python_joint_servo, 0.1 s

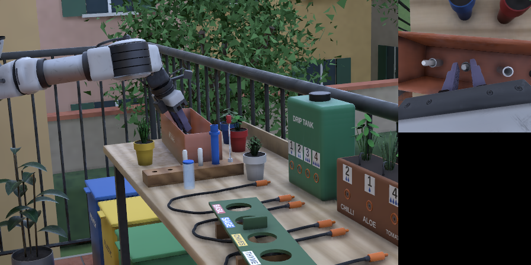R joints 27 97 -96 106 -110 70 69, 781 243 70, 45 13 -89, 27 -96 0, 24. Torso joints 642. Base. Camera 341 -1628 467, 24 95 -21, 96 -26 -5
arm.servo_j([0.463, 1.701, -1.681, 1.847, -1.928, 1.227, 1.210])
arm.gripper.move(0.024)
torso.move(0.642)
base.move(0.000, 0.000, 0.000)

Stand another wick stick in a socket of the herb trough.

arm.servo_j([0.490, 1.749, -1.619, 1.857, -1.855, 1.265, 1.183])
